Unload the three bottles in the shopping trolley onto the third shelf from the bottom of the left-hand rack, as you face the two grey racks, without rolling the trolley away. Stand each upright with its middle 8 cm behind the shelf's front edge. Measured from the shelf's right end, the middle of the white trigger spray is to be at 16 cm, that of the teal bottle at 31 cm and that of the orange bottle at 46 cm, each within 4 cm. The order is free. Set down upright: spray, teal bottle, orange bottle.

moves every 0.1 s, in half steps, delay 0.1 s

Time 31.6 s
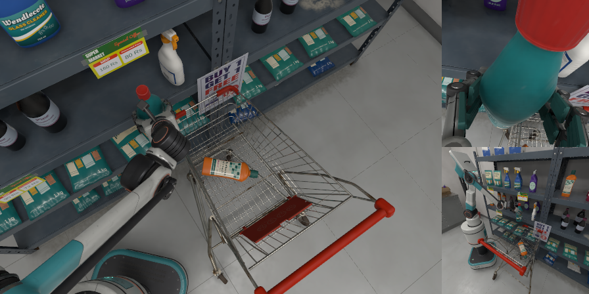C570 R453718354464568564587500549079e431607231

hold
hold
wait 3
R502494497
hold
hold
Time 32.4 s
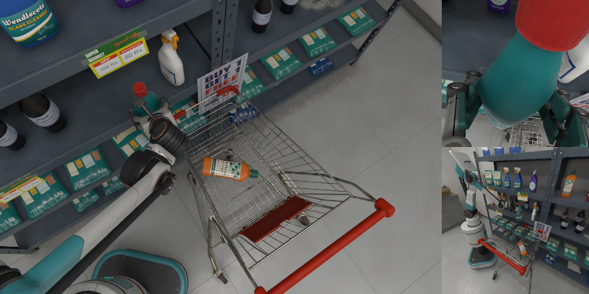C570 R453718355463568564586500550079e431607231

hold
R493494510502500501500
R485494524
R476494540
R471492550
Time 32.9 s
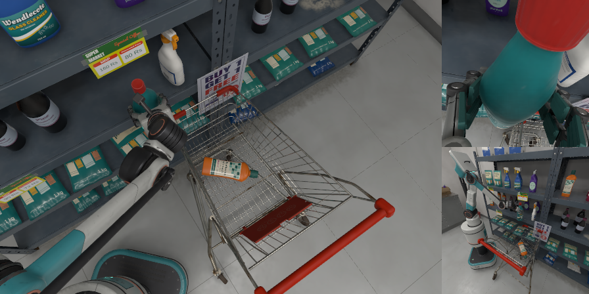C570 R450718360463567564586500550079e431609234

R466494557502500501500
R466494557
R468494554
R470494548
R474494543
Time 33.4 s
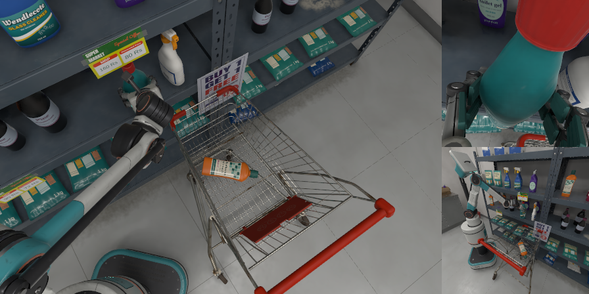C570 R440718376463567564586500550079e430612243

R477492538
R481492533
R483496527
R488500521
R491502516
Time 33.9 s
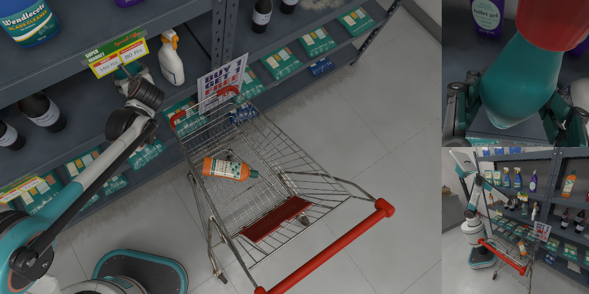C570 R434719386463567564586500550079e429615249

R496504509
R498504503
hold
hold
R498500499500500500535
hold
